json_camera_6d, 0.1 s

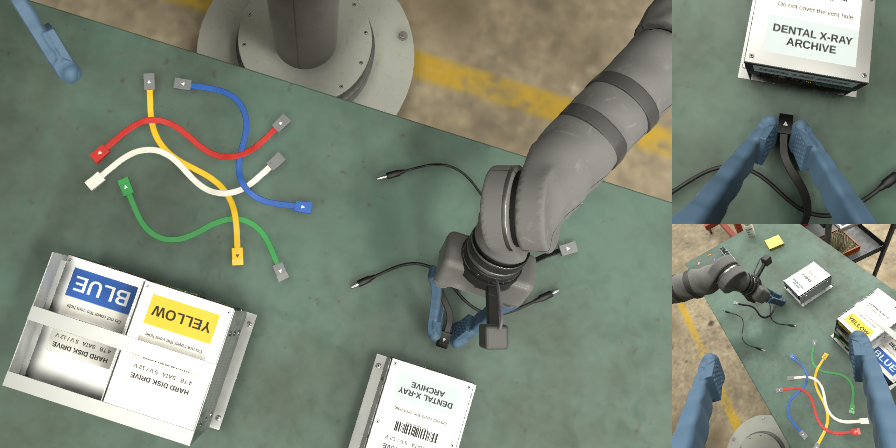R -152 -166 542, 53 60 60, -71 70 -7, 124. L 139 130 899, -17 58 80, -95 -30 2, 12. Camera 923, 2 -13 -99
{"right": {"position": [-0.152, -0.166, 0.542], "rotation": [0.460, 0.387, -0.800, -0.709, 0.702, -0.069], "gripper": 0.124}, "left": {"position": [0.139, 0.130, 0.899], "rotation": [-0.249, 0.756, -0.605, -0.954, -0.299, 0.020], "gripper": 0.012}}

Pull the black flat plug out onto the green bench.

{"right": {"position": [-0.152, -0.166, 0.542], "rotation": [0.459, 0.386, -0.800, -0.709, 0.702, -0.068], "gripper": 0.124}, "left": {"position": [0.139, 0.130, 0.899], "rotation": [-0.250, 0.756, -0.605, -0.954, -0.298, 0.022], "gripper": 0.000}}
